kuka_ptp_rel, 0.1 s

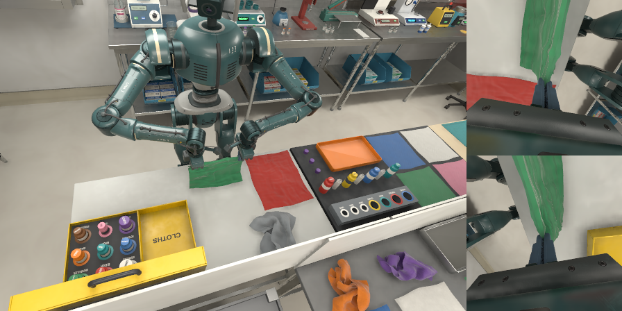R joints 66 40 -83 111 78 -92 -20, 368 -141 125, -16 -1 -99, 99 -1 -16, 2. L joints 72 27 -90 105 81 -89 -13, 366 67 124, -16 2 -99, -99 2 16, 2. Torso joints 489. Base. Camera 961 -267 961, -57 28 -77, 30 94 13

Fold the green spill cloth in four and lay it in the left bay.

R: PTP_REL {A1 0.07, A2 0.22, A3 0.41, A4 1.36, A5 1.60, A6 -1.05, A7 1.16}
R: GRIP(0.0)
L: PTP_REL {A1 0.09, A2 0.43, A3 0.44, A4 1.49, A5 1.41, A6 -0.90, A7 1.03}
L: GRIP(0.0)
